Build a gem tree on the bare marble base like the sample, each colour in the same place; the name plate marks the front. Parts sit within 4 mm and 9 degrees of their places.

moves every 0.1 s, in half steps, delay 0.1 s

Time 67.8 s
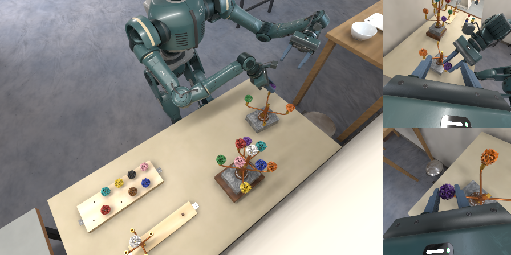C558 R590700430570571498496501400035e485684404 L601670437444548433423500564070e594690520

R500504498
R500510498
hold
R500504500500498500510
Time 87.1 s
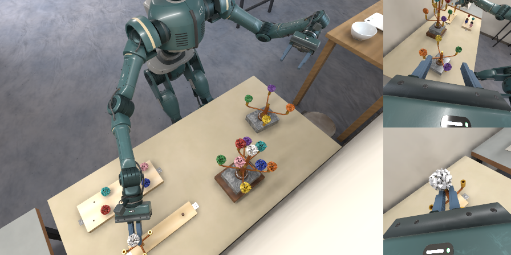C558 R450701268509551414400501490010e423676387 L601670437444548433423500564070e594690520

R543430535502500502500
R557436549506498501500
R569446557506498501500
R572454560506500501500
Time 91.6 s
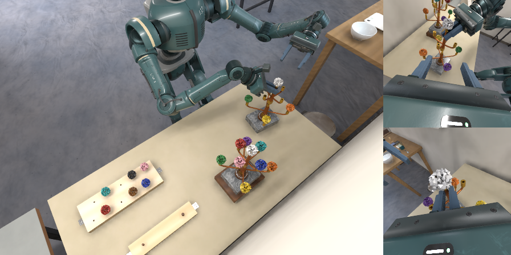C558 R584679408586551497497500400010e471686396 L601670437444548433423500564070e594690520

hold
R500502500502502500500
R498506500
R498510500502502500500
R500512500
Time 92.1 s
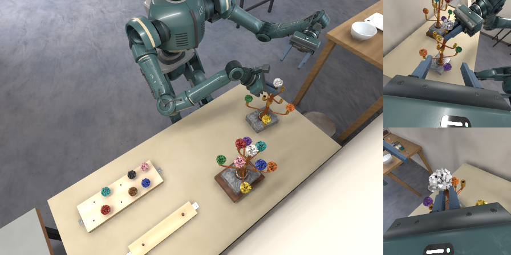C558 R583680408586551497496502400010e471687396 L601670437444548433423500564070e594690520

R500512500
R500512500
R500510500
R500508500
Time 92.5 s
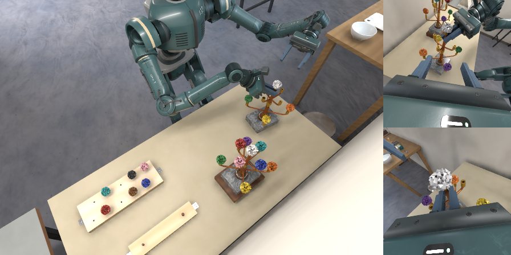C558 R583683408586551497495502400010e470689397 L601670437444548433423500564070e594690520

hold
hold
hold
R500504500
R500510500
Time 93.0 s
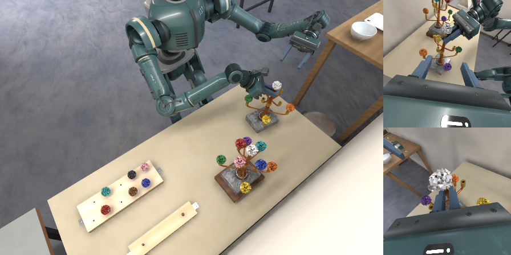C558 R583683408586551497495502400010e470689397 L601670437444548433423500564070e594690520

R500512500
R500510500
R500506500
R500504500500500500514
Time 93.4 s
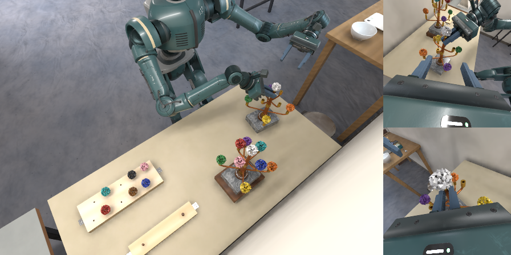C558 R584686408586551497495502400010e470690397 L601670437444548433423500564070e594690520

hold
hold
hold
R498500500
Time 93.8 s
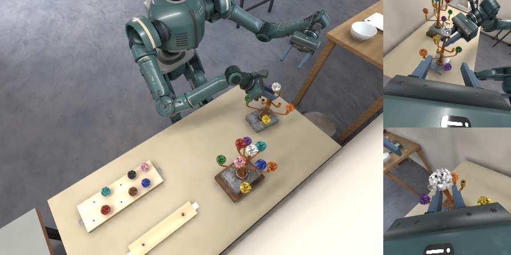C558 R584686408586551497495502400024e470690397 L601670437444548433423500564070e594690520

R492496499
R482488499
R467480500
R456474502
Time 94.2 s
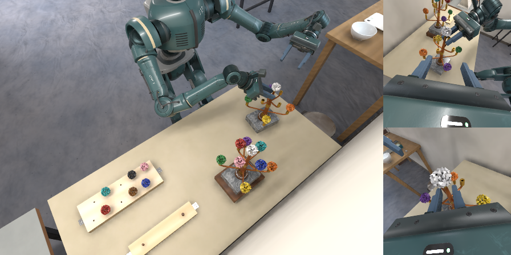C558 R580684408586551497495502400024e467690396 L601670437444548433423500564070e594690520

R442468504
R428464507502504502500
R415466511503508504500
R405468515503512504526
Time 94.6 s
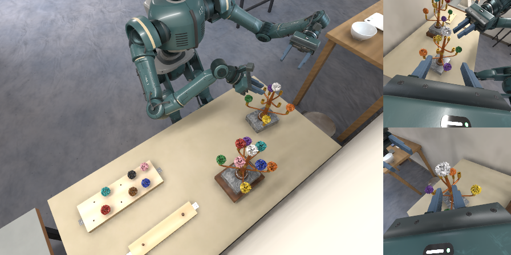C558 R564676410586551495492503400024e458689392 L601670437444548433423500564070e594690520

R400472518503514504500
R397472516505516503500
R406466507505520505500
R417458492505524507500
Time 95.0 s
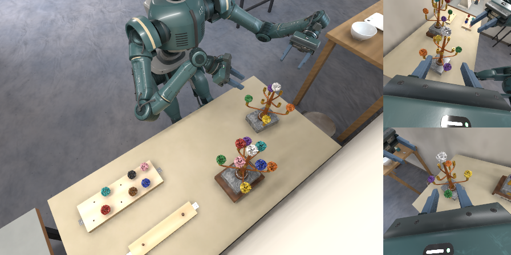C558 R543670413583554486480505402050e447686389 L601670437444548433423500564070e594690520

R428446470507528507500
R430440451507530507500
R426450440507528507500
R421466433505524507500
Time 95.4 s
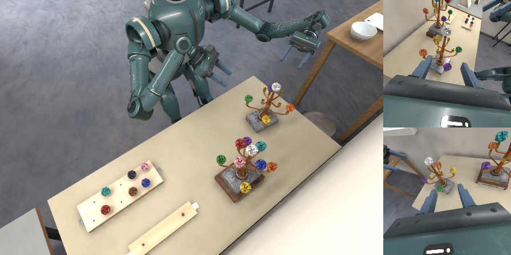C558 R527659404576559472460509409050e441677385 L602670437444548432423500564070e594690520

R416480429505522507500
R414492430505520505500
R413502432505518505500
R411510434503518506500
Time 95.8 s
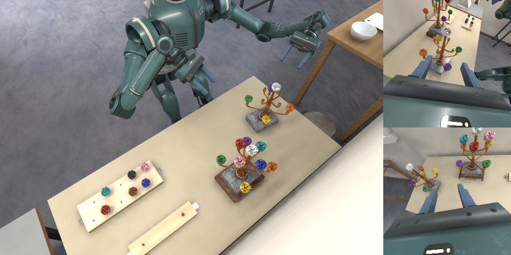C558 R509657390569563464447510416050e421674387 L601670437444548432423500564070e594690520

R410518439503518504500e385500539
R409526443505518503500e383496551
R416528452503516506500e405502551
R424528459503516506500e451534543
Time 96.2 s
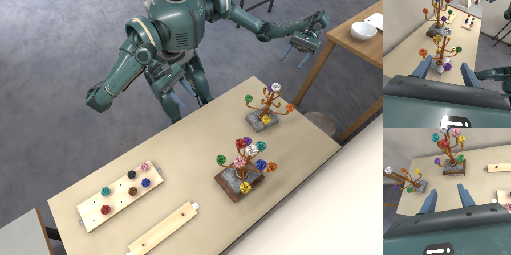C558 R489661378562566457436510424050e398674397 L601670437444548433423500564070e594690520

R424534463503516504500e477566543
R416544460505518503500e482578550
R408552461505522505500
R407558466505524507500e486570559
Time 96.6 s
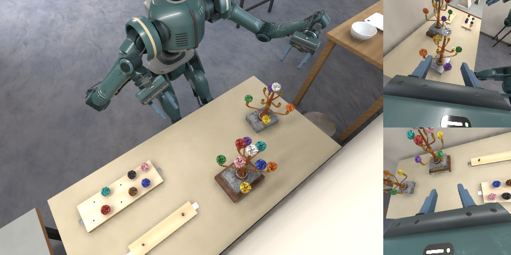C558 R472669370554568452427511433050e394689407 L601670437444548433423500564070e594690520

R407564470505526507500e475554567
R408566474507530507500e470542570
R409566478508532509500
R411568481508534509500e479530567
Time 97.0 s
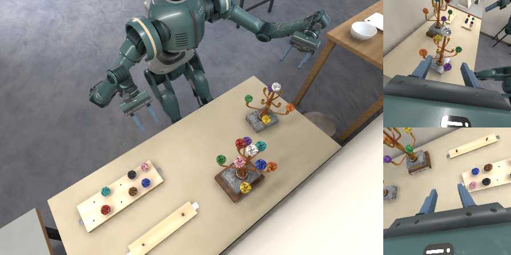C558 R452682364540573445414509449050e389699422 L601670437444548433423500564070e594690520

R417562468508534509500e473510554
R425548442507530507500e480494524
R430538423507526507500
R433536418505524507500
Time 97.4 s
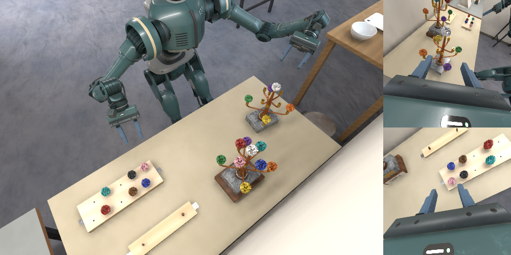C558 R435693353524578442405507469050e385700428 L601670437444548432423500564070e594690520

R433534418505524505500
R433536420505524505500
R435538420505524505500
R435540420505524505500
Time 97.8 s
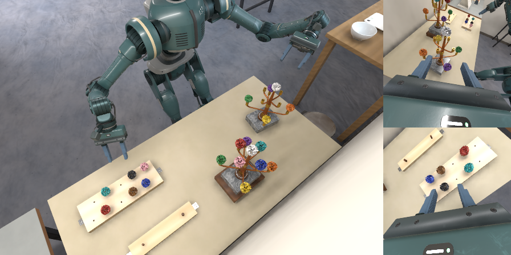C558 R421701336511581442401504487050e385696424 L601670437444548432423500564070e594690520

R437544422503524506500
R442548427503522506500
R457550443503516506500
R478546465502508502500
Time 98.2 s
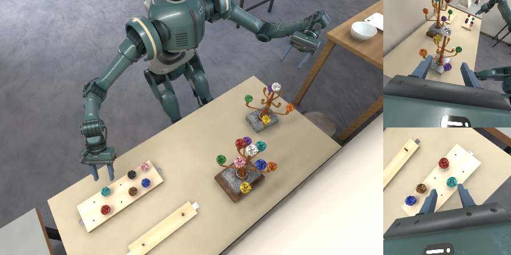C558 R408710321499583444400500502050e385691418 L601670437444548433423500564070e594690520

R493534483500504500500
R499518494
hold
hold
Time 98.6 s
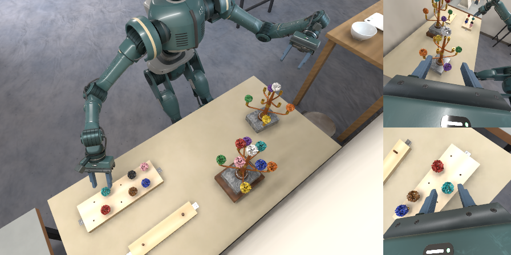C558 R407715318498583444400500504050e386691418 L601670437444548433423500564070e594690520

R502500500
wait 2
R501514496
R503528491
R500538490
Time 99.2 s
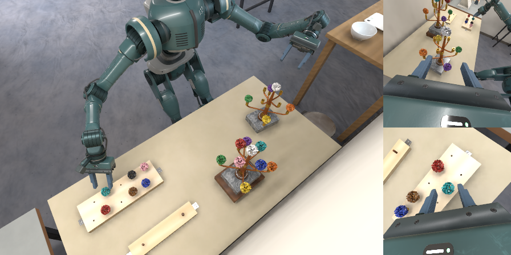C558 R408718317498583444400500504050e387692418 L601670437444548432423500564070e594690520

R500536488
R500532490
R501524492
R499514496
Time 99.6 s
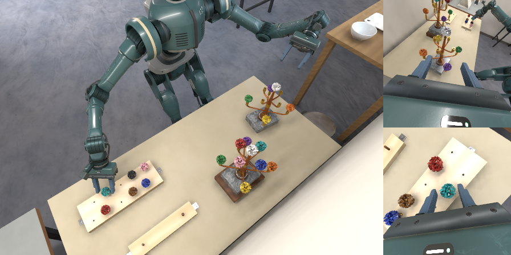C558 R407725315498583444400500504050e388693417 L601670437444548433423500564070e594690520

hold
R500502500
R500500500500500500473
hold
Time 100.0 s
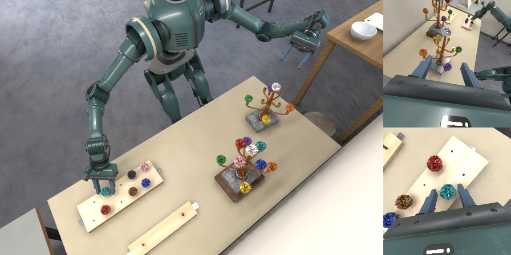C558 R407726315498583444400500504044e388693417 L601670437444548433423500564070e594690520

R500500500
hold
R500498500
R500492500
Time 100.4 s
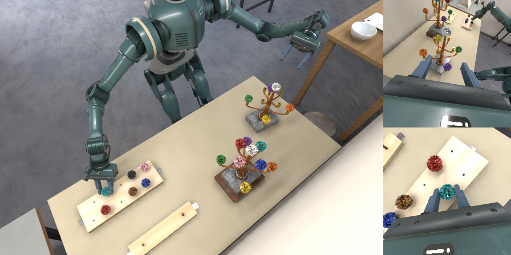C558 R407725315498583444400500504035e388693417 L601670437444548433423500564070e594690520

R500480500
R500464500
R504454501500498500500
R530452509500492500500
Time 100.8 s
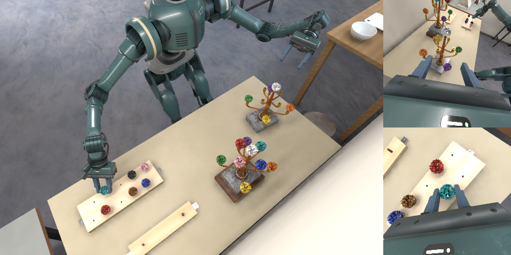C558 R408719315499583444400500503035e387691416 L601670437444548433423500564070e594690520

R560456518500484500500
R586464525500476500500
R599472531500472500500
R605476532500472498500e512498486
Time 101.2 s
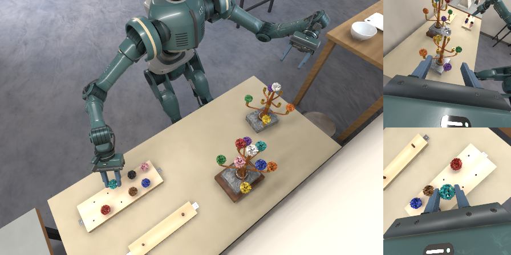C558 R425711320507583444401500487035e387689414 L601670437444548433423500564070e594690520

R607478532500470498500e513496483
R607482532500470498500e517492479
R608482534500470498500
R608482534500470498500
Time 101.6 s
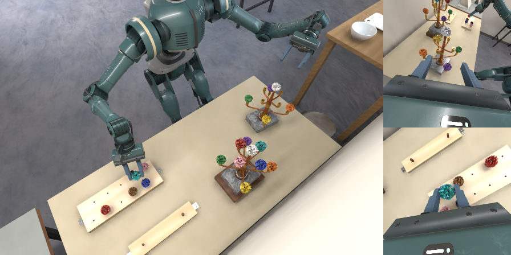C558 R448707327519583447406500466035e391687410 L601670437444548433423500564070e594689520

R608482534500470498500
R606480536500472498500
R604480538500472498500e549512469
R604478538498472498500e558518470
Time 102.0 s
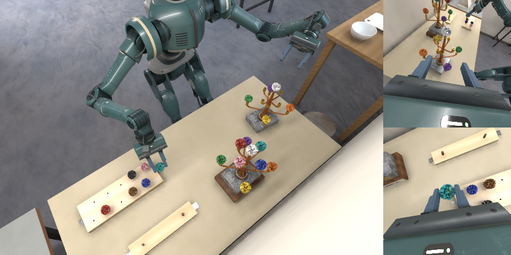C558 R471703335530582452415501447035e398687403 L601670437444548433423500564070e594690520

R603476541500472498500e564516470
R603474543500474500500
R601472543500474498500
R599470543500474498500
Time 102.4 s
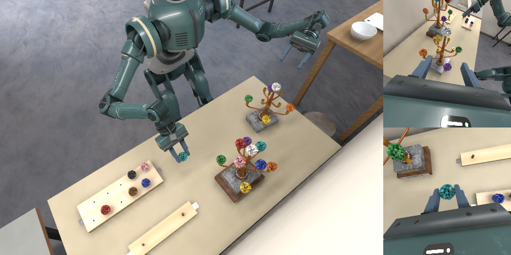C558 R493697344540582458427500432035e413689396 L601670437444548433423500564070e594689520

R597468546500474498500
R596466548500476498500
R594464548500478498500
R592462549500478498500e585496487
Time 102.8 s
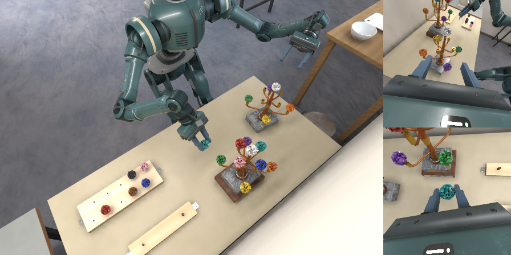C558 R514690353547581466441501420035e430689391 L601670437444548433423500564070e594689520

R590460551498478498500
R589458555498478498500
R585454556500480498500
R583452556500482498500
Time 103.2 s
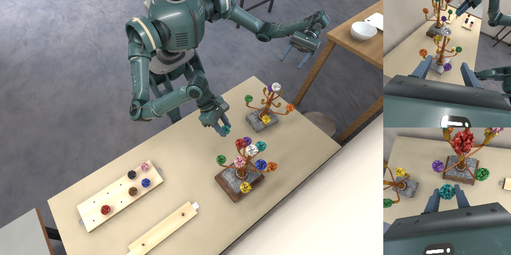C558 R533681365553581473454500411035e448685389 L601670437444548433423500564070e594690520

R581452559500482498500
R580452559500482498500
R580450559500482498500e582466514
R580450559500480498500
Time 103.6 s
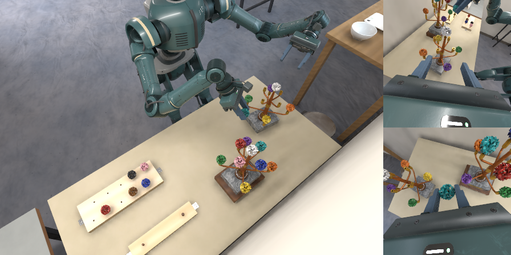C558 R551670377557580480466500406035e465678390 L601670437444548433423500564070e594690520

R580452561500478498500
R580452561500478498500
R580454563500476498500
R581458565500472500500
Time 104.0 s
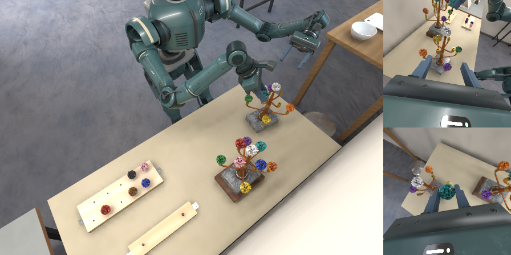C558 R568660390559580490483500401035e481667395 L601670437444548433423500564070e594690520

R576466564500468500500e566456541
R563480556500466502500
R549494546498464502500
R540504540498462502500
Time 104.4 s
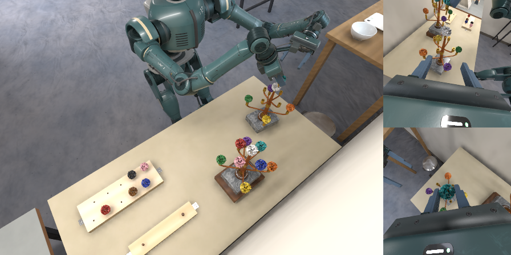C558 R582655402558581505508500400035e493659402 L601670437444548433423500564070e594690520

R537512538498462502500
R537524538501464504500
R535538538501464504500
R530560533498468502500
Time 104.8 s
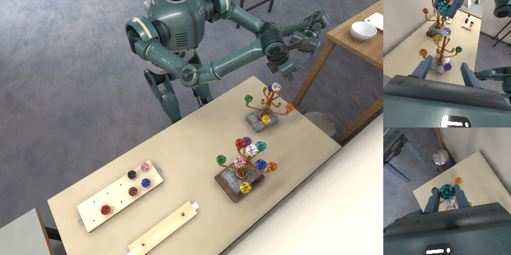C558 R591660410553583520535500406035e499655409 L601670437444548433423500564070e594690520

R523578524498476502500
R513568514500486502500
R503546506
R500524500
